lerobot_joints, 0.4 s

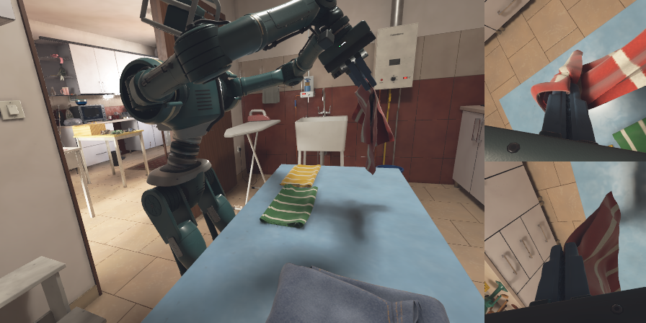R joints 98 28 -74 83 -108 86 -34, 611 -113 1183, 53 11 -84, -85 8 -53, 3. L joints 99 24 -76 81 67 -91 6, 612 104 1177, 54 2 -84, -63 -66 -42, 2. Torso joints 433. Base. Camera 574 -763 1172, -40 88 -25, 91 40 -8
{"right_j1.pos": 97.8, "right_j2.pos": 28.4, "right_j3.pos": -73.9, "right_j4.pos": 83.2, "right_j5.pos": -108.0, "right_j6.pos": 86.0, "right_j7.pos": -34.0, "right_grip.pos": 3, "left_j1.pos": 98.6, "left_j2.pos": 23.5, "left_j3.pos": -76.3, "left_j4.pos": 81.2, "left_j5.pos": 67.0, "left_j6.pos": -90.9, "left_j7.pos": 6.1, "left_grip.pos": 2, "t1.pos": 432.9, "forward.pos": 0.0, "left.pos": 0.0, "turn_left.pos": 0.0}

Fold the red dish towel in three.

{"right_j1.pos": 93.7, "right_j2.pos": 28.3, "right_j3.pos": -76.0, "right_j4.pos": 81.7, "right_j5.pos": -112.7, "right_j6.pos": 79.8, "right_j7.pos": -34.4, "right_grip.pos": 5, "left_j1.pos": 93.7, "left_j2.pos": 22.8, "left_j3.pos": -78.2, "left_j4.pos": 79.3, "left_j5.pos": 61.6, "left_j6.pos": -85.0, "left_j7.pos": 8.4, "left_grip.pos": 1, "t1.pos": 432.9, "forward.pos": -0.1, "left.pos": 0.2, "turn_left.pos": 0.0}
